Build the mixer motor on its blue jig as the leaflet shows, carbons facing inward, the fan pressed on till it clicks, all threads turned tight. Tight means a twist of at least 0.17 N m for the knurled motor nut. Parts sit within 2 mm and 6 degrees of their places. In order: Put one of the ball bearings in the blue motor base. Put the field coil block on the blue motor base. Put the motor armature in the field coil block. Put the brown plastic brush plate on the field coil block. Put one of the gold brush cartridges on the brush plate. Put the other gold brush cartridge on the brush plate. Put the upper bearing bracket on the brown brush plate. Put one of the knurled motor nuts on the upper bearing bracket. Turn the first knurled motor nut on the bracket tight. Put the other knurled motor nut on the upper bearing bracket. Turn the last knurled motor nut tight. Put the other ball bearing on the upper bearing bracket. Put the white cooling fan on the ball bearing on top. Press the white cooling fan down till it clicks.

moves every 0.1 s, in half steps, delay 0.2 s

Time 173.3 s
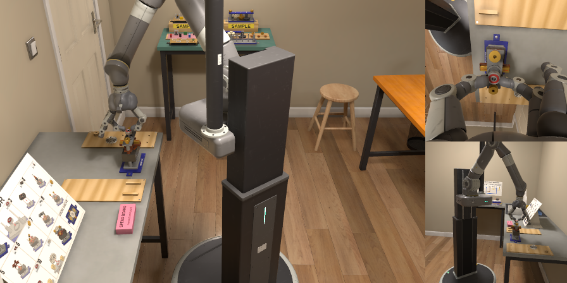C532 R416719621501600497400502501019t500474660i530598675m500516661r470600674e472569621

R500506500
R500508500
R500510500
R502512499
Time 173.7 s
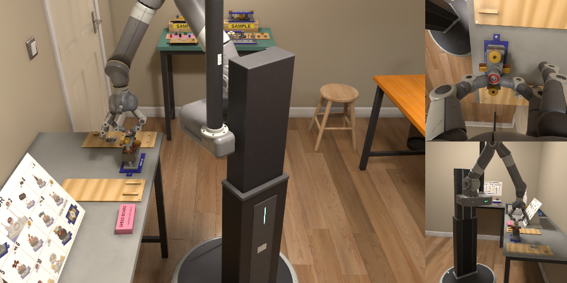C532 R416720621502600497400502502019t500474660i530595676m500516661r470596676e471570621

R502512499
R500510500
R500510500
R500510500
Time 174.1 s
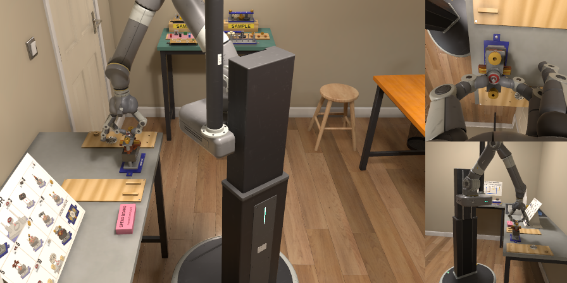C532 R416723621502600497400502502019t500474660i530595676m500516661r470596676e469571622

R500510500
R500500500
hold
hold
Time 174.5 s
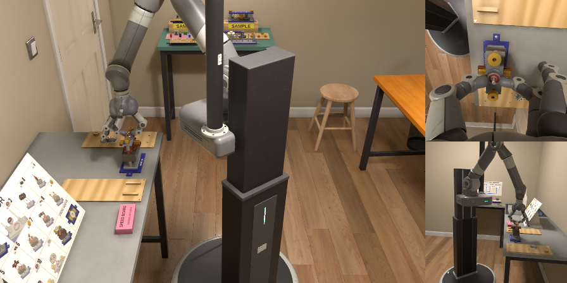C532 R416724621502600497400502502019t500474659i530595676m500516661r470596676e469572622

hold
hold
hold
hold
R500506500
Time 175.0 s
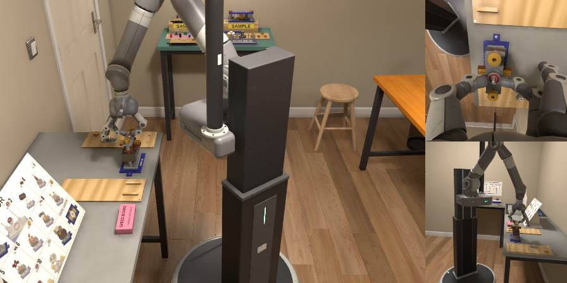C532 R416724621502600497400502502019t500474659i530595676m500516661r470596676e469572622

R500510500
R501512502
R501514502
hold
